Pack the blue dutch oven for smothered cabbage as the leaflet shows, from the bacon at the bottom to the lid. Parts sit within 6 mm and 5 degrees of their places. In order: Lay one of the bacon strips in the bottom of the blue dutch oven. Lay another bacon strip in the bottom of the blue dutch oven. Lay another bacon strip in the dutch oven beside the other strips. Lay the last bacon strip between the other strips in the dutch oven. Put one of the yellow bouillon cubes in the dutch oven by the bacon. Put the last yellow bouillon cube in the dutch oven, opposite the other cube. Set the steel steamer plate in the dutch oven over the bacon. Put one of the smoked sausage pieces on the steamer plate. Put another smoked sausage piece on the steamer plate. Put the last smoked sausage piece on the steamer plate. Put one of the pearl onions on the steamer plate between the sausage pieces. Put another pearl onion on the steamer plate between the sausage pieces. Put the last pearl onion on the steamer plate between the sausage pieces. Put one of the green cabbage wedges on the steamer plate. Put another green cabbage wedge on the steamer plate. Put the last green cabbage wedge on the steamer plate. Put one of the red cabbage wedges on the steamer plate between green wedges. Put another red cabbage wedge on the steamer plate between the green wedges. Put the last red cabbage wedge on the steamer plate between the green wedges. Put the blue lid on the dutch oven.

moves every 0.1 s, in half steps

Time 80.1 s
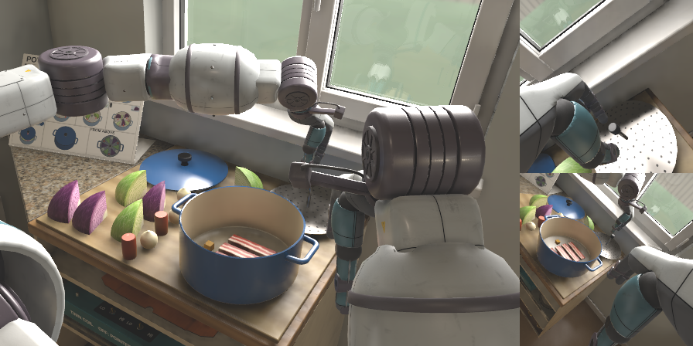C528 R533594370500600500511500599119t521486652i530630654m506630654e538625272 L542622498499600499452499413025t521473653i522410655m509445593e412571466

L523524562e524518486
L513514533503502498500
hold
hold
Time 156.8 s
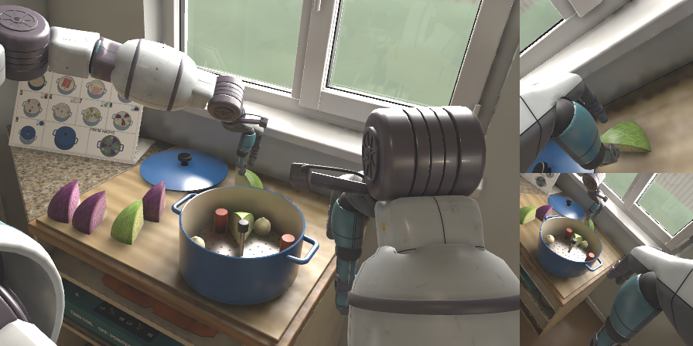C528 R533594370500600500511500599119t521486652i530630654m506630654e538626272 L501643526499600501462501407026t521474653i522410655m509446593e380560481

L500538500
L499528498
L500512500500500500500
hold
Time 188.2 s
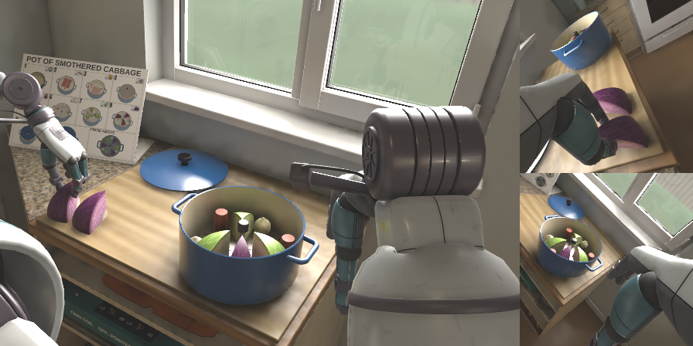C528 R533594370500600500511500599119t521486652i530630654m506630654e538626272 L391649489499600500406499533010t522464653i523422654m509446587e266573460

Lm500500496
Lt502485496m500500496
L502490499m500500496
L502474499500498500500m500500496
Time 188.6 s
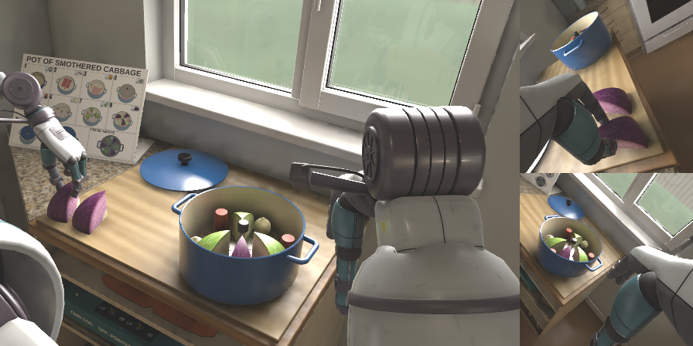C528 R533594370500600500511500599119t521486652i530630654m506630654e538626272 L392648489499600500406499533009t521464653i523422655m509445582e266573460

L508446497500494500500m500499497
L518416495500488500500
L539398490500478500500e508460502
L562398481500464500500
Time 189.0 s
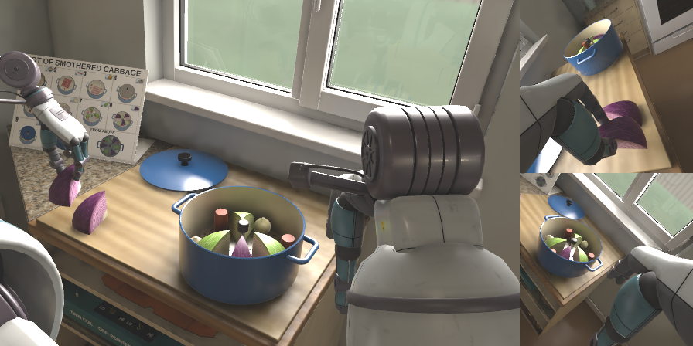C528 R533594370500600500511500599119t521486652i530630654m506630654e538626272 L395633488500600500403500525010t521464653i523422655m509445579e266569460

L583414477501452502500
L593440472501446502500
L596458473500444500500e558434528
L591466474501446497500e569442530
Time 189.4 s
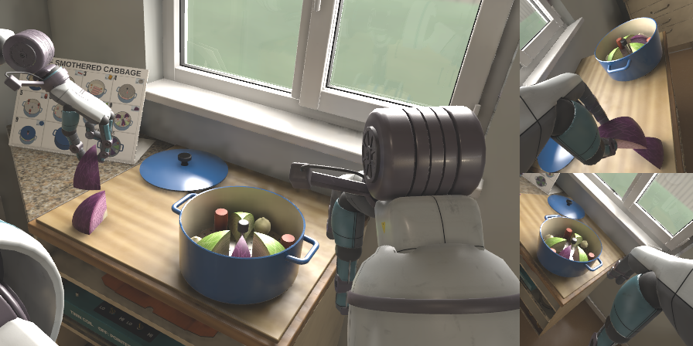C528 R533594370500600500511500599119t521486652i530630654m506630654e538625272 L413619483498600500401498489010t521464653i523422655m509444579e276557465

L591470474502446499500e576468540
L596472473502444499500e591494551
L603472473502440499500e615486554
L609474471502436499500
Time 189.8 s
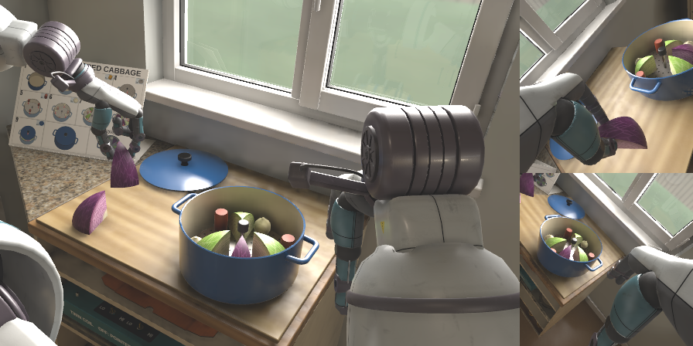C528 R533594370500600500511500599119t521486652i530630654m506630654e538625272 L432613477499600499412498452010t522464653i523422655m509444579e294551474

L614476468503434501500
L617482465503432501500e678428526
L618486467503432501500e690432512
L617494468503432501500e696442499
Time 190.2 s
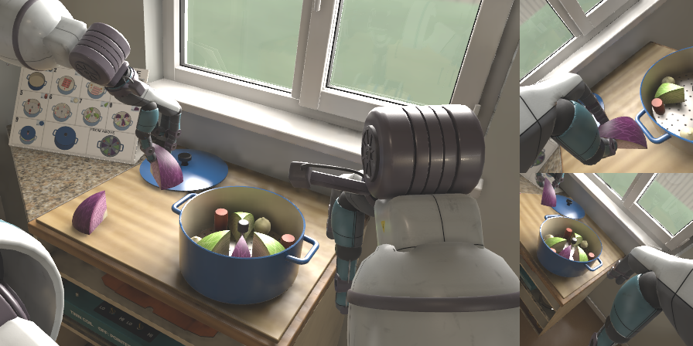C528 R533594370500600500511500599119t521486652i530630654m506630654e538625272 L455609471499600498444498417010t522464653i523422655m509444579e328538479

L615502469503432501500e698456485
L615508467503432501500e701468471
L615512467501432502500e696482460
L615512467501434502500e689494450
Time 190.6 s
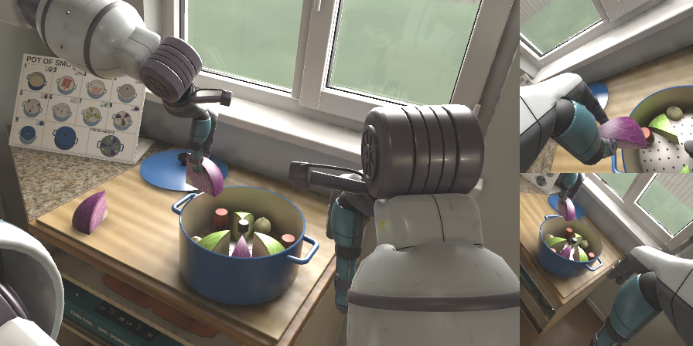C528 R533594370500600500511500599119t521486652i530630654m506630654e538625272 L478610464500600498488498401010t522464653i523422655m509444579e367531475

L617514468502434503500e682506440
L614514468502434503500e675520433
L612514469503434501500e663536429
L600512472503442501500e636562443
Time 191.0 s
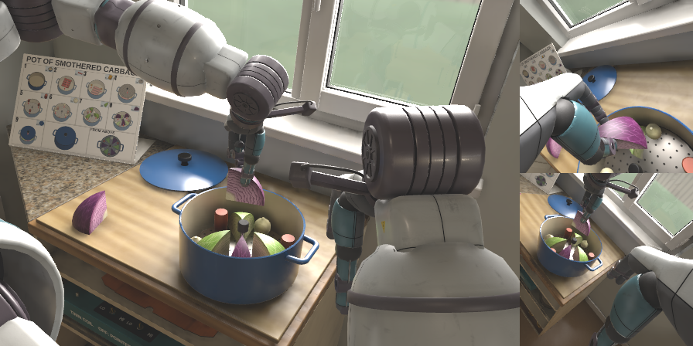C528 R533594370500600500511500599119t521486652i530630654m506630654e538625272 L501612458500600499534499406010t522464653i523422655m509444579e402535462

L579508477502454499500e605574459
L547508487500472500500e568558475
L519504496500488500500e528526488
Le508506497
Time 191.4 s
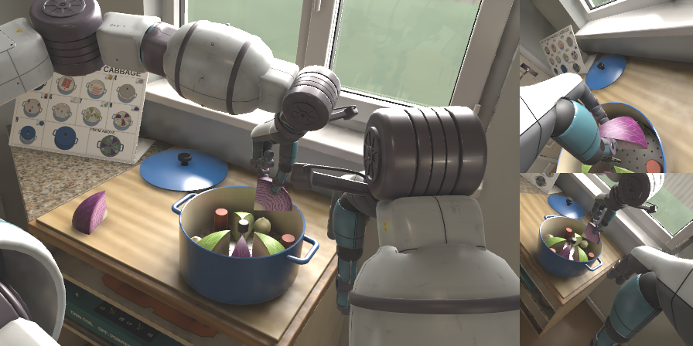C528 R534594370500600500511500599119t521486652i530630654m506630654e538625272 L513614455500600499555499417010t522464653i523422655m509444579e417546456

L497498499502500499500
hold
hold
hold
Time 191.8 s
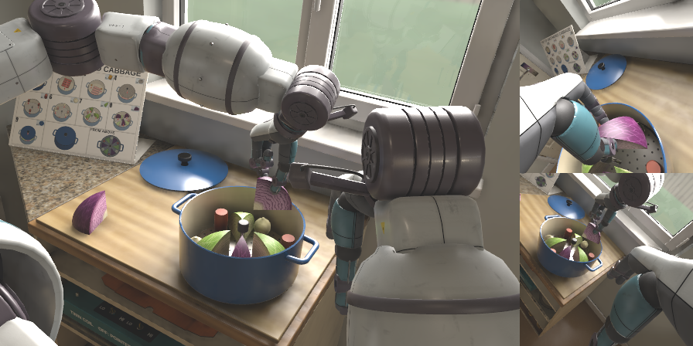C528 R533594370500600500511500599119t521486652i530630654m506630654e538626272 L513613455500600499555499417010t522464653i523422655m509444579e417546456

hold
L500518500
L502538499
L502560499501500502500e509556513
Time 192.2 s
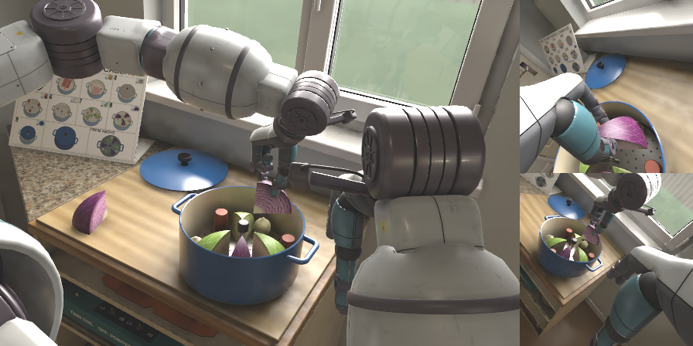C528 R533594370500600500511500599119t521486652i530630654m506630654e538626272 L513617455500600499555499416010t522464653i523422655m509444579e418548456

L503570501e510568515
L501580502e506560513
L500578500e506548508
Re500498500 L499566498e504554509
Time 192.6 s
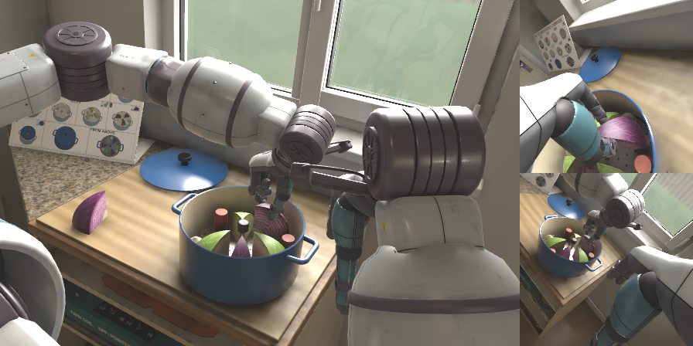C528 R533594370500600500511500599119t521486652i530630654m506630654e538626272 L513632455499600500555500416010t522464653i523422655m509444579e419560459

L499554498e501562512
L500538500e503550508
L501526502t502488497i502511497e502526503
Lt501496499i501504499e498506501
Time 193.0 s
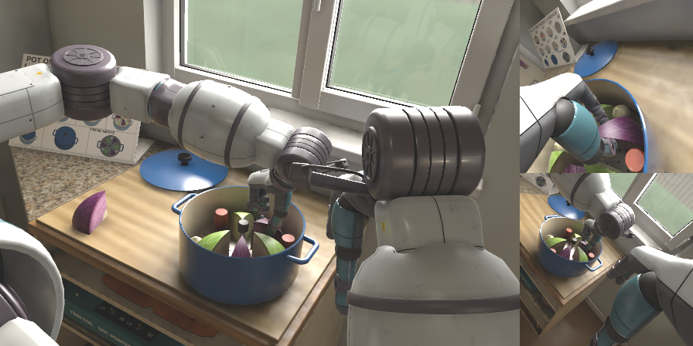C528 R533594370500600500511500599119t521486652i530630654m506630654e538626272 L513641455499600500555500417010t522464653i523422655m509444579e420570460

L500502500t500501500i500499500
hold
Lt500501500
Li500499500
